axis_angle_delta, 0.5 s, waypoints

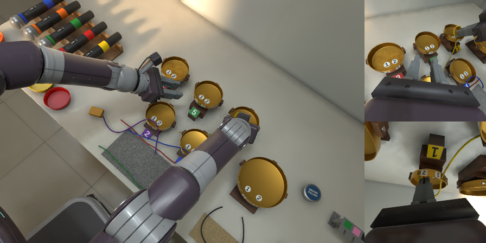R 782 -179 97, 63 2 -77, -32 91 -25, 3. L 694 44 128, 71 -42 -57, -51 -86 0, 30. Camera 401 -199 749, 34 22 -91, 71 -69 10

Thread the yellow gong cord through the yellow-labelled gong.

right position: 1.6 1.7 0.3; rotation: -0.12 -0.99 0.03 0.2; gripper: 0.0
left position: 0.0 0.0 0.0; rotation: -0.57 -0.29 -0.77 0.1
